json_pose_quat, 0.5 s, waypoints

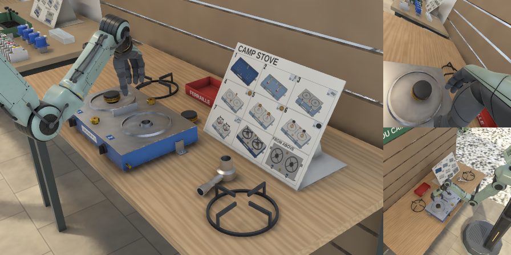R 616 199 947, 1 -1 -100, 69 72 0, 73, tips 19 10 149, 27 102 150, 5 103 150, -17 103 146. Base. Camera -78 -1112 1558, 51 72 -47, 79 -61 -6
{"arm": {"position": [0.616, 0.199, 0.947], "rotation": [0.004, 0.372, 0.928, -0.002], "gripper": 0.073, "thumb": [0.019, 0.010, 0.149], "index": [0.027, 0.102, 0.150], "middle": [0.005, 0.103, 0.150], "ring": [-0.017, 0.103, 0.146]}, "base": [0.000, 0.000, 0.000]}

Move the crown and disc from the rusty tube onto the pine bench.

{"arm": {"position": [0.573, 0.252, 0.952], "rotation": [0.000, 0.400, 0.917, 0.002], "thumb": [0.019, 0.011, 0.149], "middle": [0.006, 0.102, 0.150], "ring": [-0.017, 0.104, 0.146]}}
